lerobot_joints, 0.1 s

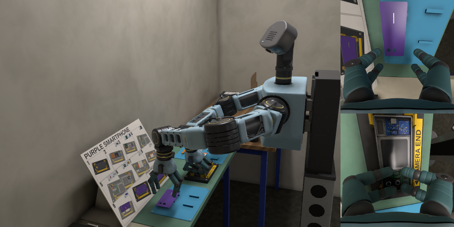R joints 70 -9 -92 66 -102 100 78, 380 64 817, -17 -25 -95, -99 5 16, 12, tips 19 -14 109, 19 14 109, -19 14 109, -19 -9 102. L joints 106 73 -120 111 -91 74 -142, 426 342 874, 1 0 -100, -100 -4 -1, 63, tips 19 40 131, 19 -40 131, -19 -40 131, -19 40 131. Torso joints 673. Base. Camera -43 1345 1512, 38 -88 -29, -92 -39 -4
{"right_j1.pos": 70.2, "right_j2.pos": -8.7, "right_j3.pos": -91.6, "right_j4.pos": 66.2, "right_j5.pos": -102.5, "right_j6.pos": 100.0, "right_j7.pos": 78.3, "right_grip.pos": 11, "right_thumb_x.pos": 18.5, "right_thumb_y.pos": -14.1, "right_thumb_z.pos": 109.4, "right_index_x.pos": 18.6, "right_index_y.pos": 14.1, "right_index_z.pos": 109.0, "right_middle_x.pos": -18.6, "right_middle_y.pos": 14.1, "right_middle_z.pos": 108.8, "right_ring_x.pos": -18.6, "right_ring_y.pos": -9.2, "right_ring_z.pos": 102.5, "left_j1.pos": 105.7, "left_j2.pos": 73.4, "left_j3.pos": -119.8, "left_j4.pos": 110.5, "left_j5.pos": -91.1, "left_j6.pos": 74.4, "left_j7.pos": -141.8, "left_grip.pos": 57, "left_thumb_x.pos": 18.6, "left_thumb_y.pos": 40.1, "left_thumb_z.pos": 130.9, "left_index_x.pos": 18.6, "left_index_y.pos": -39.5, "left_index_z.pos": 131.1, "left_middle_x.pos": -18.6, "left_middle_y.pos": -39.6, "left_middle_z.pos": 131.1, "left_ring_x.pos": -18.6, "left_ring_y.pos": 39.8, "left_ring_z.pos": 131.1, "t1.pos": 672.6, "forward.pos": 0.0, "left.pos": 0.0, "turn_left.pos": 0.0}

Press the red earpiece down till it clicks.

{"right_j1.pos": 70.5, "right_j2.pos": -9.8, "right_j3.pos": -91.5, "right_j4.pos": 64.3, "right_j5.pos": -101.2, "right_j6.pos": 101.8, "right_j7.pos": 77.4, "right_grip.pos": 11, "right_thumb_x.pos": 18.5, "right_thumb_y.pos": -14.2, "right_thumb_z.pos": 109.5, "right_index_x.pos": 18.6, "right_index_y.pos": 13.6, "right_index_z.pos": 109.2, "right_middle_x.pos": -18.6, "right_middle_y.pos": 14.2, "right_middle_z.pos": 109.2, "right_ring_x.pos": -18.6, "right_ring_y.pos": -23.2, "right_ring_z.pos": 117.5, "left_j1.pos": 105.8, "left_j2.pos": 73.4, "left_j3.pos": -119.7, "left_j4.pos": 110.4, "left_j5.pos": -90.9, "left_j6.pos": 74.5, "left_j7.pos": -141.9, "left_grip.pos": 57, "left_thumb_x.pos": 18.6, "left_thumb_y.pos": 39.5, "left_thumb_z.pos": 130.9, "left_index_x.pos": 18.6, "left_index_y.pos": -39.1, "left_index_z.pos": 131.1, "left_middle_x.pos": -18.6, "left_middle_y.pos": -39.2, "left_middle_z.pos": 131.0, "left_ring_x.pos": -18.6, "left_ring_y.pos": 39.4, "left_ring_z.pos": 131.0, "t1.pos": 671.6, "forward.pos": -0.1, "left.pos": -0.1, "turn_left.pos": 0.0}
